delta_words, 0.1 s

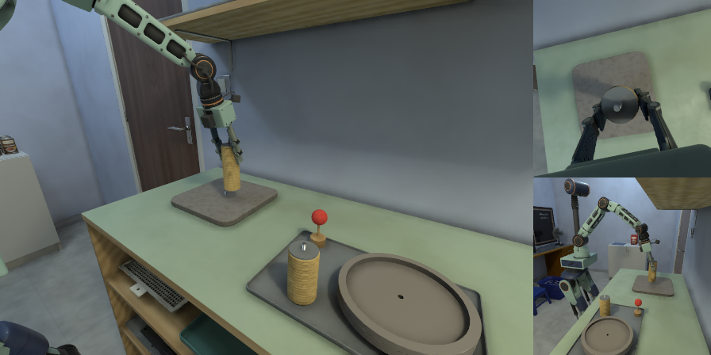R -123 212 783, 17 94 30, 85 1 -53, 56. Base. Camera 1232, 0 35 94, 100 1 0

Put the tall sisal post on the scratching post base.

R near 1 tipaway 0 close 9 B500500500
